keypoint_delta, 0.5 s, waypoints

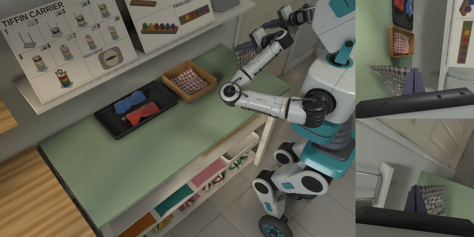R 455 857 1429, -53 58 62, 51 80 -32, 2. L 292 855 1230, -53 58 62, -51 -80 32, 2. Base. Camera 1942, 0 74 67, 100 0 0

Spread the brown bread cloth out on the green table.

R501495500500501499496494502 L501496499500500499495494502 B500500500
